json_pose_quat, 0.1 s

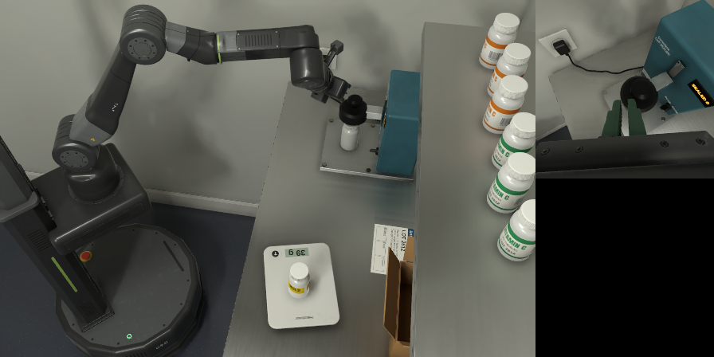R 689 -338 244, 59 15 -79, 33 -94 7, 9. Camera -26 -1118 1278, 32 51 -80, 83 -56 -3
{"arm": {"position": [0.689, -0.338, 0.244], "rotation": [0.023, -0.931, -0.171, -0.321], "gripper": 0.009}}

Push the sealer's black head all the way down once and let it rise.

{"arm": {"position": [0.706, -0.344, 0.251], "rotation": [-0.010, -0.953, -0.164, -0.254]}}
